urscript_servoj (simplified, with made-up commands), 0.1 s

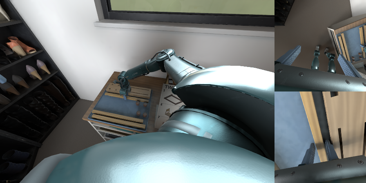R joints 78 41 -115 70 -88 56 -5, 515 -312 21, 0 0 -100, 58 -82 0, 31. L joints 121 28 -108 73 117 -96 42, 526 169 436, 0 0 -100, 0 -100 0, 110. Torso joints 423. Base. Head -42 47. Camera 89 -53 611, 51 -46 -73, -67 -74 0
right: servoj([1.3535, 0.7146, -2.0068, 1.2132, -1.5316, 0.9698, -0.0892])
right: rq_move(183)
left: servoj([2.1198, 0.4833, -1.8769, 1.2712, 2.0402, -1.6826, 0.7397])
left: rq_move(0)
set_torso([0.423])
set_base([0.000, 0.000, 0.0000])
set_head([-0.7331, 0.8199])

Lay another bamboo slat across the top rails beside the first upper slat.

right: rq_move(255)
